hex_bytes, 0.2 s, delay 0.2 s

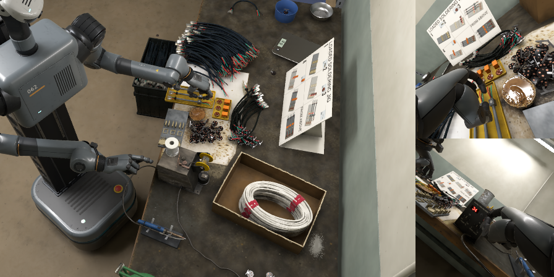R -204 1511 820, 64 77 0, 77 -64 -1, 0, tips 35 77 94, 30 110 120, 6 40 64, -13 37 60. L 33 1531 1196, -1 100 0, -100 -1 -3, 9, tips 17 -28 107, 26 -64 109, 6 -44 75, -13 -40 67. Base. Camera 2322, 4 84 54, 100 -4 0

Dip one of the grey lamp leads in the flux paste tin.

800800800800800800FFF8008008008008008008008008008008008007F87F887D800800800E6D8008008008008008008008008008008008007FB800800
